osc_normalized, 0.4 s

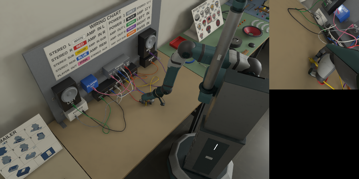R -19 535 -3, 8 11 -99, -25 96 9, 1, tips 17 34 106, 18 57 108, 6 44 70. Base. Camera -948 240 1326, 59 24 -77, 38 -93 0

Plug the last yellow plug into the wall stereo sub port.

[-0.012, -0.005, -0.001, -0.061, 0.209, -0.263, 0.99, 0.000, 0.000, 0.000, 0.000, 0.000, 0.000, 0.000, 0.000, 0.000, 0.000, 0.000, 0.000]
